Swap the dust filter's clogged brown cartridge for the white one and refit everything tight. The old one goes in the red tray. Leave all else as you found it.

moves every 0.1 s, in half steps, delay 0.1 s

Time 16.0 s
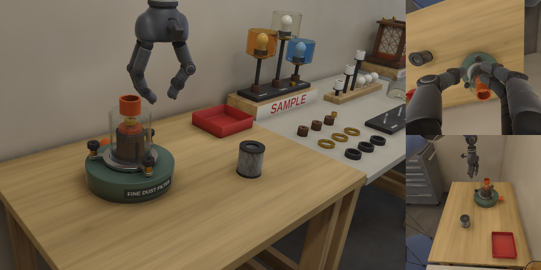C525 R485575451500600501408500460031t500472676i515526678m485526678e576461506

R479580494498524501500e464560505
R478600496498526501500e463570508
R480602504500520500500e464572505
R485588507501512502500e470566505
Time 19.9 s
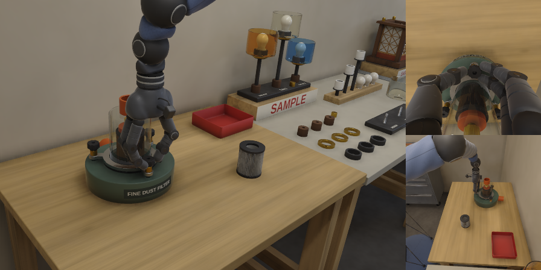C525 R479616453499600500420499440025t500476675i515523677m485522677e565482506

R485498500
R471498501501500497500
R465498501
R471498501
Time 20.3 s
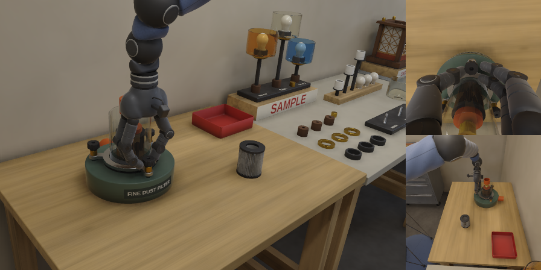C525 R474616454501600500420501440029t500471677i515523677m485522677e562483502

R513498507t500507498
R554496510t500507498e530492541
R560494490t500505498e524488530
R546494465t500501500m500501500e506494506
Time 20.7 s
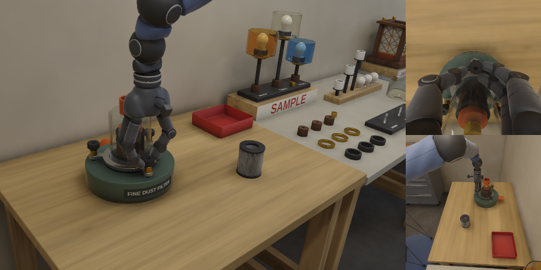C525 R480615455500600500420500440026t500478675i515530679m485524677e565481507

R543500457t500498501i500493499m500499500e501502502
R542502462m500491499e501504504
R492500467i500499500m500487497e480510477
R441498472500500500500m500487497e459518450
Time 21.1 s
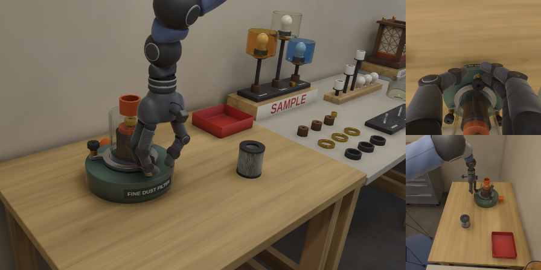C525 R485615447500600500420500440025t500477676i515523678m485525678e564481505

R447500498i500501500m500495499e473514469
R480500529t500498500m500502500
R488496548t500499500m500504501
R475498546t500504499m500504501
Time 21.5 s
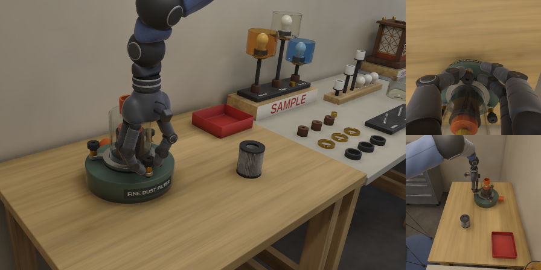C525 R478615451500600500419500441031t500469677i515524678m485522677e562482503

R465498523
R471496507t500507499
R514494506t500507499
R557494509e531488538
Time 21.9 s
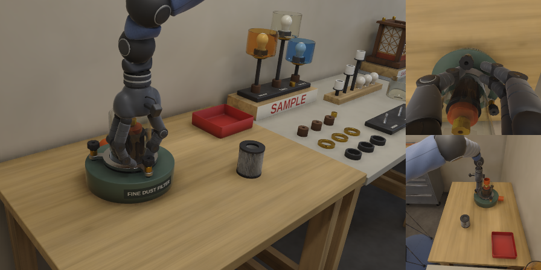C525 R474616455500600500420500440027t500474676i515524678m485524678e562483503

R562494491t500504499e524490528
R546496465t500499500e504500505
R543500457t500498500i500493498e500502500
R540502460t500497500m500491498e500502500
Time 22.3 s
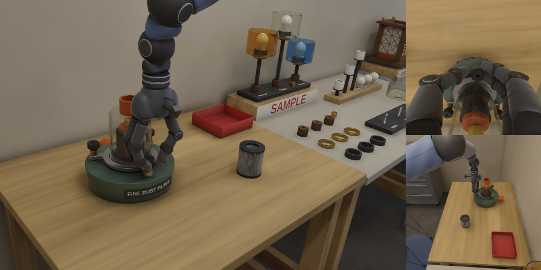C525 R484615450499600500420499440030t500476676i515525678m485534679e566481507

R492500467i500499500m500488498e478512476
R441496472m500489497e459518450
R447498498i500501501m500497500e473514467
R480500531m500501500
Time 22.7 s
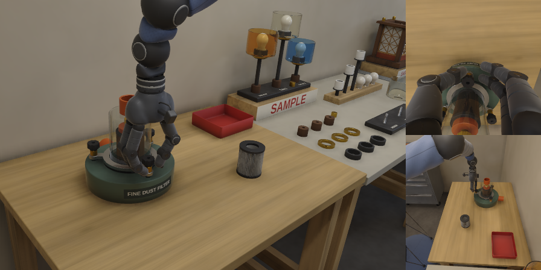C525 R478615446500600500420500440027t500473676i515525678m485522677e561482501

R490496547t500500501m500503501
R476498545t500504500
R467500521t500506499
R471498507t500507499
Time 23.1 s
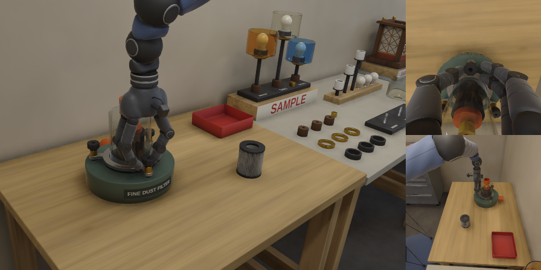C525 R474616454500600500420500441032t500471677i515525678m485524678e562483503

R513494507
R557494509t500506498e528488537
R562494491e524488528
R546496465t500499500
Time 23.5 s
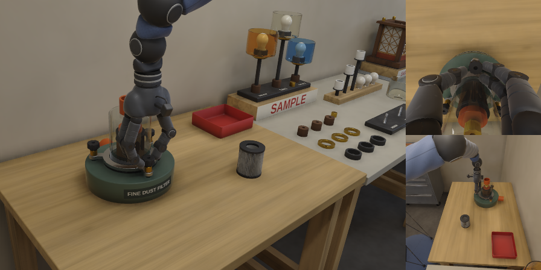C525 R481615455499600500420499440029t500477676i515531680m485526678e566481507

R541500458t500497501i500493498
R540500460i500497499m500492499
R492500467i500499500m500489498
R441498472m500489498e458516446
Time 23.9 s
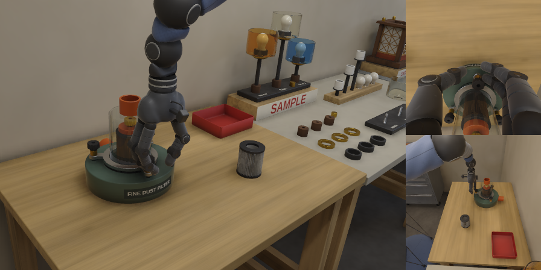C525 R485615447499600500420499440029t500474677i515524678m485526679e565481506

R447500498m500497499e472510465
R480498529m500501500
R490496547
R476498545
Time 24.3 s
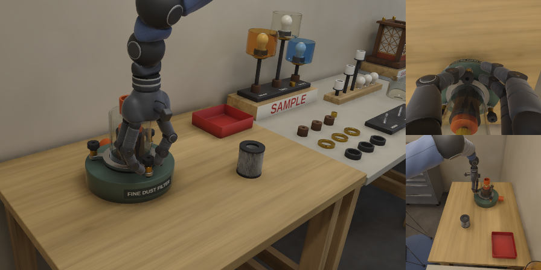C525 R478615451500600500420500441033t500469678i515525678m485524678e563482503

R467498521t500506498
R470498505t500506498
R513496507t500506498
R558494511t500506498e528490537
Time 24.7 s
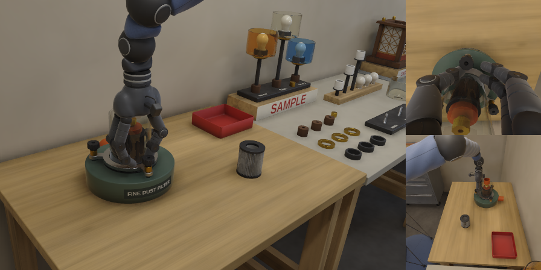C525 R474616455500600500420500440029t500473676i515525678m485524678e562483503

R562494491t500504499e526486530
R546496465t500499500i500498499
R543500457t500498501i500493498
R541502462t500497501i500498499
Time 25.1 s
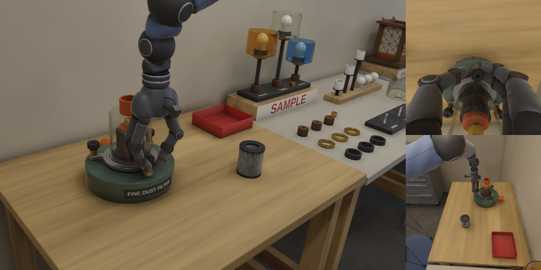C525 R484615450499600500420499440032t500475676i515526678m485534680e566480507

R490500468m500489498
R439498471m500489497
R447498498m500496499e472512465
R482498531m500501500e501502502
